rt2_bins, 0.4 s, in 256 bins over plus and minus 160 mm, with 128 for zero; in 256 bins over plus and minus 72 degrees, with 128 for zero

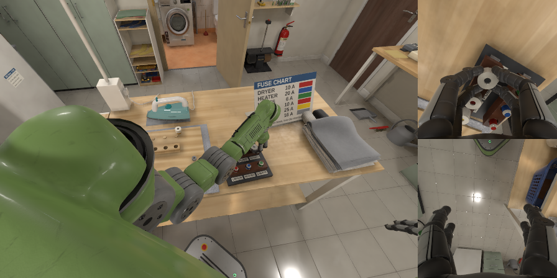R 468 -414 205, 0 1 -100, 58 81 1, 126, tips 18 -74 147, 18 74 147, -18 74 147, -18 -74 147. L 616 147 63, 0 0 -100, -21 -98 0, 13, tips 19 14 146, 18 -14 146, -18 -14 145, -18 13 145. Base. Head 37 53. Camera 94 43 766, 48 37 -80, 60 -80 0

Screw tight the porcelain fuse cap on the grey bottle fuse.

0 128 128 128 128 128 128 0 128 128 128 128 128 128 128 128 128 128 128 128 128 128 128 128 128 95 255 128 128 128 128 128 128 128 129 128 128 127 127 128 128 128 128 128
